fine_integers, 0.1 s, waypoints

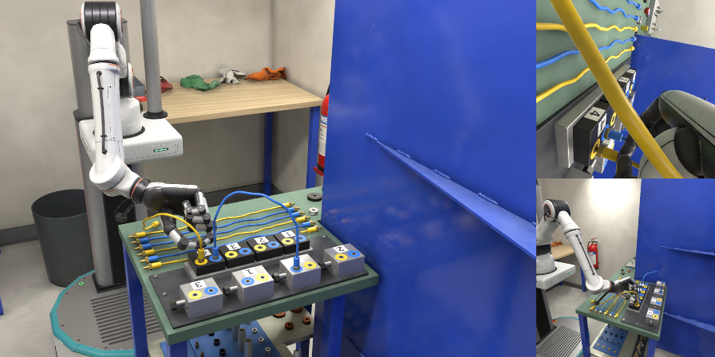R 760 50 102, 88 14 -46, -16 99 0, 0, tips 26 56 155, 26 74 158, 9 64 88, -14 62 79, -32 60 72. Base. Camera 1834 -302 787, -82 40 -41, 43 90 2
75963,5008,10219,-1654,20430,969,0,2608,5578,15481,2635,7394,15804,880,6375,8848,-1411,6171,7905,-3150,5952,7186,0,0,0

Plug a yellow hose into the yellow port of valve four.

75764,5068,8964,-1651,20485,990,0,2851,8056,13994,3267,4854,13911,854,6469,8792,-1444,6223,7831,-3092,5942,7201,-17,14,1
